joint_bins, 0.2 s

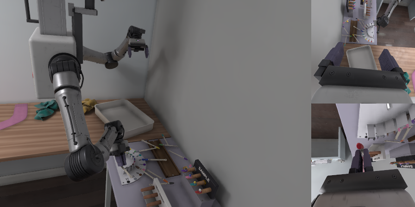R joints 9 61 -56 133 13 -111 -47, 270 -373 889, 15 -60 -79, 95 30 -5, 7. L joints 63 30 -30 114 -78 89 -19, 453 83 1306, -4 -80 -60, -100 8 -4, 94. Torso joints 436. Base. Camera 49 -1103 1614, 39 81 -45, 92 -36 14

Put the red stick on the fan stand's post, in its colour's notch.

144 122 113 127 136 118 142 1 128 128 128 128 128 128 128 255 128 128 128 128
